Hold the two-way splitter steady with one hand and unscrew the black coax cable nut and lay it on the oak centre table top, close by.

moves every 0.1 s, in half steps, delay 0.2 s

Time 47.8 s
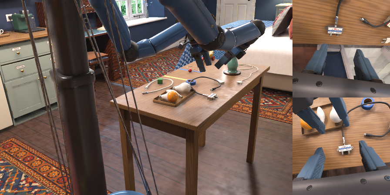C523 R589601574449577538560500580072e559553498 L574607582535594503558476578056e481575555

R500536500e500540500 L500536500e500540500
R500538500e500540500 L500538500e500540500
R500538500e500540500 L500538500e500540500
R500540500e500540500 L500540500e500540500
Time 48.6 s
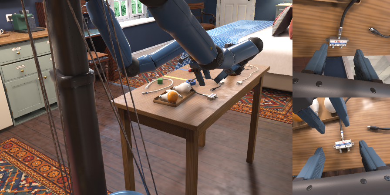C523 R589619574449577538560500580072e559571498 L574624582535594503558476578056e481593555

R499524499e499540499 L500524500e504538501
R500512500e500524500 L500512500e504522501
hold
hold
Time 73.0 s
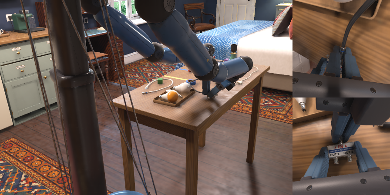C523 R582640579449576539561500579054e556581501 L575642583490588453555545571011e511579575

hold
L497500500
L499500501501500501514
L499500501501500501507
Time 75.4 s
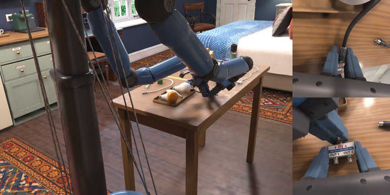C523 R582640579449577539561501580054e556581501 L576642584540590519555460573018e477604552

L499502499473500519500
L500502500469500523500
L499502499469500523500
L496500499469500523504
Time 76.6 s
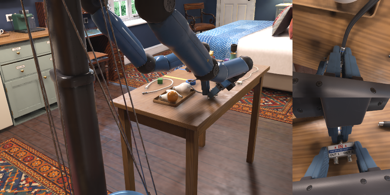C523 R582640579449577539561500579054e556581501 L576642584505596472559520578011e500590567

L497498500476500519514
L497498500490500510507
hold
hold
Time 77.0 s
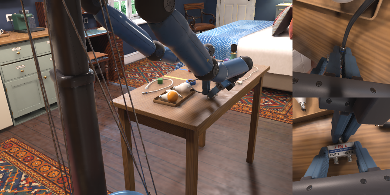C523 R582640579449577539561500580054e556581501 L575642583490587451554546571011e511578576

hold
hold
L503502500506500494500
L503502500517500486500
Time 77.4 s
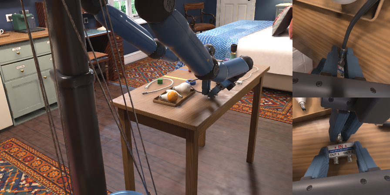C523 R582639579449577539561500579054e556580501 L575641583488586451553547570018e512577576

L501500501528500480500
L500498500531500477500
L501498499531500477500
L501500499531500477500
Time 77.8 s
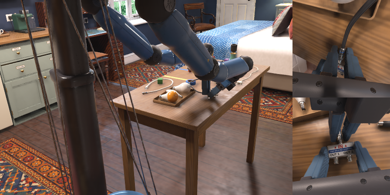C523 R582640579449577539561501579054e556581501 L576642584497592462557533575018e505585571

L503502500531500477500
L501502501531500477500
L501500501531500477500
L501500501531500477500
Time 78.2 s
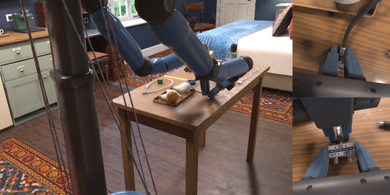C523 R582640579449577539561501580054e556580501 L576642584515598485560503580018e494595562

L503500500531500477500
L500500500531500477500
L501498501531500477489
L501498501531500477500
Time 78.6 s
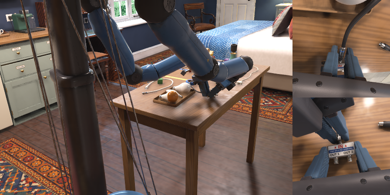C523 R582640579449577539561501580054e556580501 L576642584532594508558474577018e483602555

L500500500520500485500
L499500499494500506500
L499500499475500520500
L499502499469500523500
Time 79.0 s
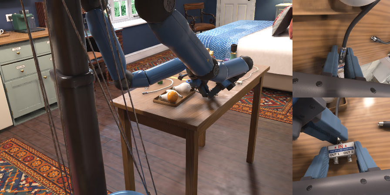C523 R582640579449577539561501580054e556581501 L576642584546585526553450569011e473605550

R500500500500500500500 L499502499468500522500
L496500499468500522504
L496498499469500523500
R500498500 L496498499469500523500
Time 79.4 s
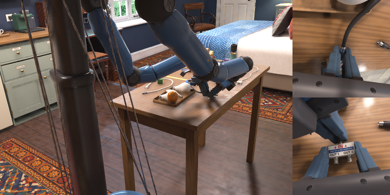C523 R582640579449577539561500579054e556581500 L576642584531595507559475577011e483602555

L497500500469500523500
L499500499469500523500
L497498500469500523500
L497498500471500525500
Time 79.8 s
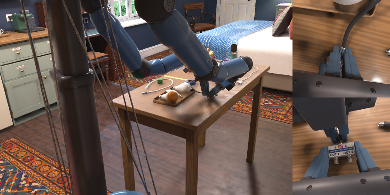C523 R582640579449577539561500579054e556581501 L576642584514598483561505579011e495595563

L497498500472500523500
L497498500471500522500
L497498500476500519500
L497498500489500509500
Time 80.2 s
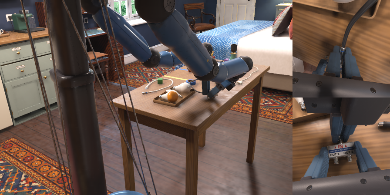C523 R582640579449576539561500579054e556581501 L576642584496592461557534574011e506584571

hold
hold
L497500500500500500514
L499500501500500500507
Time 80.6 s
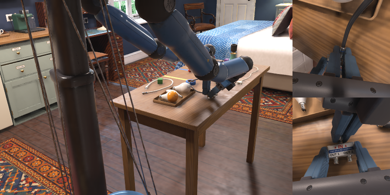C523 R582640579448576539561500580054e556581501 L575642583489586450553547570011e512577576

hold
hold
L500502500507500496500
L501502499520500485500
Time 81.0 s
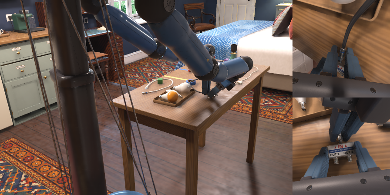C523 R582640579449577539561500579054e556581501 L575641584489586450553548570018e512577576

L501500499529500478500
L501498499531500477500
L503500500531500477500
L501500501531500477500
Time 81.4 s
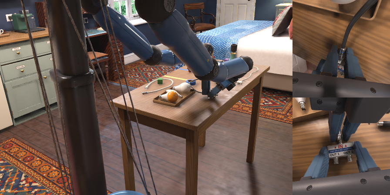C523 R582640579449577539561500579054e556581501 L575642584497592462557533575018e505585571

L501500501531500477500
L503500500531500477500
L501500499531502477500
L500500500531500477500
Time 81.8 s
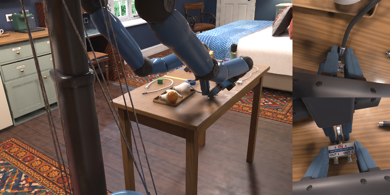C523 R582640579449577539561500579054e556581501 L576642584515598485560503580018e494595562

L501500501531500477500
L501500501531500477500
L501500501531500477489
L501500501531500477500
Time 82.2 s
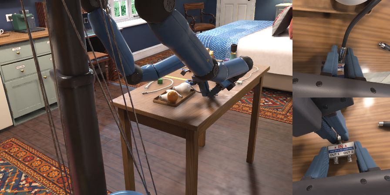C523 R582640579449577539561500579054e556581501 L576642584532594508559474577018e483602555

L500498500518500487500
L499500499493500504500
L499500499475500517500
L499502499469500523500
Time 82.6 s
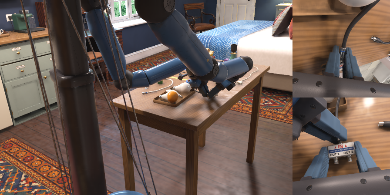C523 R582640579449577539561500580054e556581501 L576641584546585526553451569011e473605550

L499502499469500523500
L499500499469500523504
L496498499469500523500
L496498499469500523500
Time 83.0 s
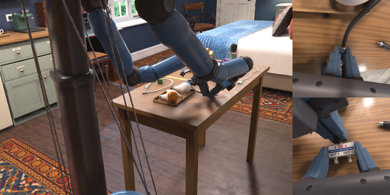C523 R582640579449577539561500579054e556581500 L576642584531595507559475577011e483602555

L496498499469500523500
L499498499469500523500
L499498499469500523500
L497500500471500522500
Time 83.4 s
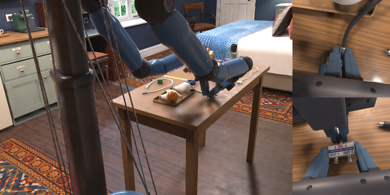C523 R582640579449576539561500579054e556581501 L576642584514598483561505579011e495595563

L497500500471500522500
L497498500471500525500
L497498500476500519515
L497498500489500509507
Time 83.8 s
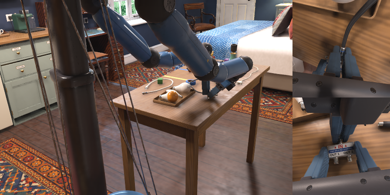C523 R582640579449577539561500579054e556581501 L576642583497592461557534574011e506585571

hold
hold
hold
hold
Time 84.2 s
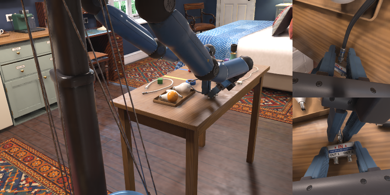C523 R582640579449577539561500579054e556581501 L575642584488586450554548570026e512577576

L503502500507500496500
L503502500520500485500
L500500500528500480500
L499498499531500477500
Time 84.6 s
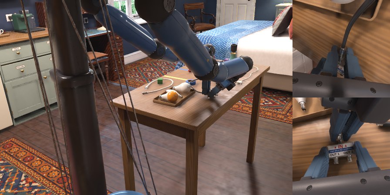C523 R582640579449577539561500579054e556581501 L575642584490587452554545571018e511578575

L501498499531500477500
L503500500531500477500
L501502501531500477500
L501502501531500477500
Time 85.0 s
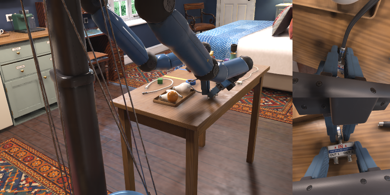C523 R582640579449577539561500579054e556581501 L575642584505596473560518578018e500591566

L503500500531500477500
L501500499531500477500
L501500501531500477500
L501498501531500477500
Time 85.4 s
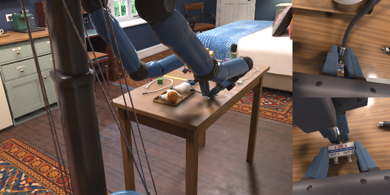C523 R582640579449577539561500579054e556581501 L576642584523597497560488579018e489599558

L501498501531500477489
L501500501531500477500
L500500500
L499500499493500504500
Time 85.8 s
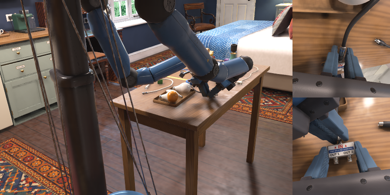C523 R582640579449577539561500579054e556581501 L576641584540590519555460573018e477604552

L499502499475500517500
L499502499469500523500
L497500500469500523500
L497500500469500523504
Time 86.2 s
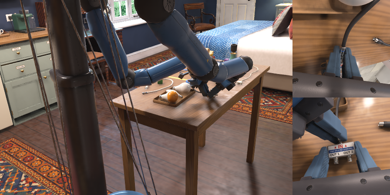C523 R582640579449577539561500579054e556581500 L576642584540590518556461573011e478604552

L496498499469500523500
L496498499469500523500
L496500499469500523500
L497500500469500523500
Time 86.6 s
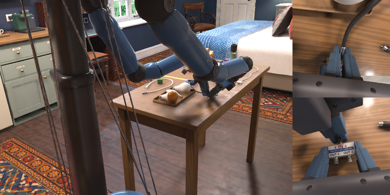C523 R582640579449576539561500579054e556581500 L576642584523597495560490579011e489599559

L497498500469500523500
L496498499469500523500
L496500499469500523500
L497500500469500523500
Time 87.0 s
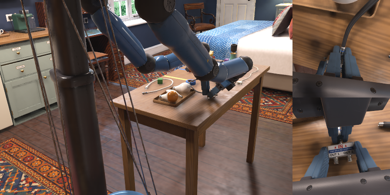C523 R582640579449576539561500579054e556581501 L576642584505596472560520578011e500590567

L497498500476500519500
hold
L497498500499500501500
hold
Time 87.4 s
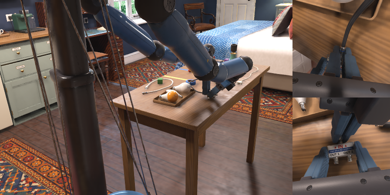C523 R582640579449576539561500579054e556581501 L575642583489587451554546570011e512578576

L497500500
L499502501500500500514
L499502501500500500507
hold
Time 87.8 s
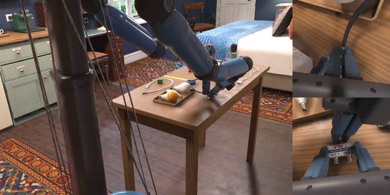C523 R582639579448576539561500580054e556581501 L575641583489586451553547570011e512577576

hold
L500500500507502496500
L503500500520502485500
L503500500528500480500
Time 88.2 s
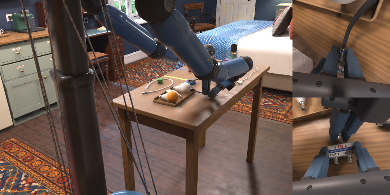C523 R582640579449577539561500579054e556581501 L575642584489586450553547570018e512577576

L500500500531500477500
L500500500531500477500
L501500499531500477500
L503500500531500477500
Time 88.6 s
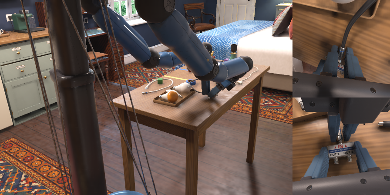C523 R582640579449577539561500579054e556581501 L576642584501595468559525577018e503588569

L501500501531500477500
L503500500531500477500
L503500500531500477500
L501500501531500477500
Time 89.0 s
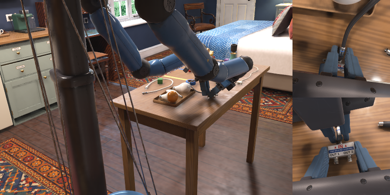C523 R582640579449577539561500579054e556581501 L576642584519598491561496579018e491597560

L500500500531500477500
L500500500531500477489
L501500501531500477500
L500500500518500484500
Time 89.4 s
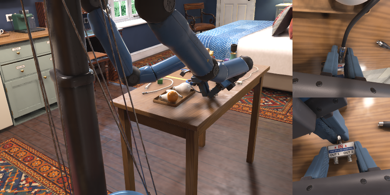C523 R582640579449577539561500579054e556581501 L576642584536592513557467575018e480603553

L499500499493500504500
L499500499475500520500
L500500500469500523500
L497502500469500523500
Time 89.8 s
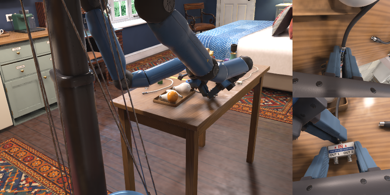C523 R582640579449577539561500580054e556581501 L576642584544587523554454571011e475605551

L496500499469500523504
L496498499469500523500
L496498499469500523500
L497500500469500523500
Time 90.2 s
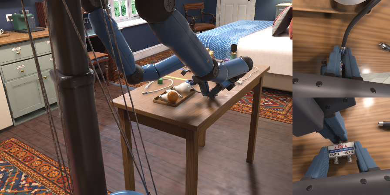C523 R582640579449576539561500579054e556581500 L576642584527596501560482578011e486600557

L497500500469500523500
L496498499469500523500
L496498499471500525500
L497498500471500525500
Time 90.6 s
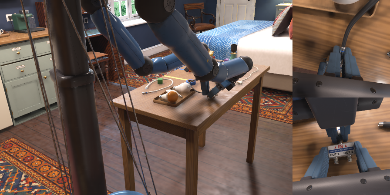C523 R582640579449576539561500579054e556581501 L576642584509597477561513579011e497593565

L497498500471500522500
L497498500476500519514
L497500500489500509507
hold
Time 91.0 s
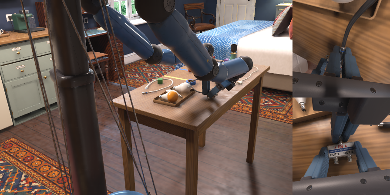C523 R582640579449576539561500579054e556581501 L575642583492589455556541572011e509581574

hold
hold
L500500500500500500500
L501500501506500497500
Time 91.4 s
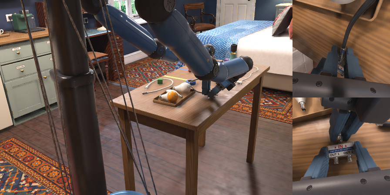C523 R582640579449577539561500579054e556581501 L575642584489586451554547570018e512577576

L501500501518500487500
L501500499529500478500
L501500499531500477500
L501500499531500477500
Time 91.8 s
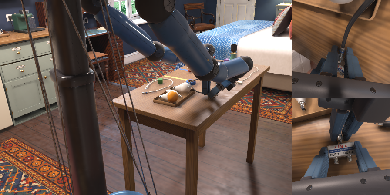C523 R582640579449577539561500579054e556581501 L575642584493590456556540573018e508582574

L500500500531500477500
L501500501531500477500
L503500500531500477500
L503500500531500477500
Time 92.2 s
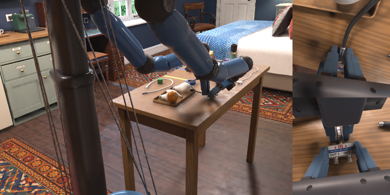C523 R582640579449577539561500579054e556581501 L575642584510597479560511579018e497593564

L501500501531500477500
L501500501531500477500
L500500500531500477500
L501500501531500477489
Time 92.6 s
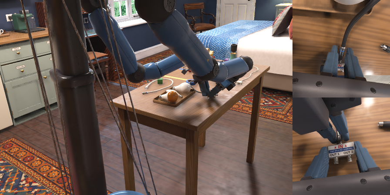C523 R582640579449577539561500579054e556581501 L576642584528596502560481578018e486600557

L501500501531500477500
L500498500520500485500
L499500499493500504500
L499502499473500519500
